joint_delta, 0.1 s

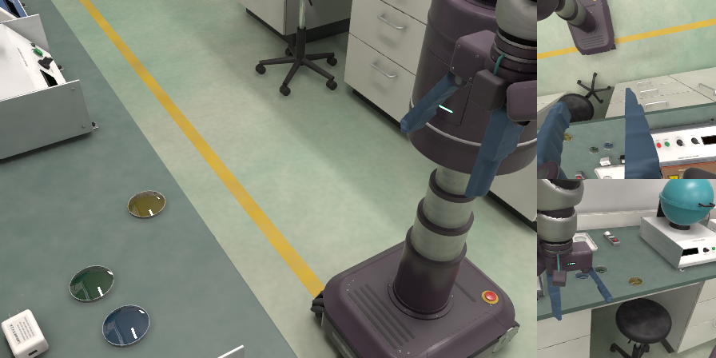R joints -37 10 -4 26 9 14 35, 398 299 242, 2 0 -100, 0 100 0, 116. Torso joints 321. Camera 891 604 705, -38 -65 -66, -86 51 0

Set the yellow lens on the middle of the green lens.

R543498500515480470488500
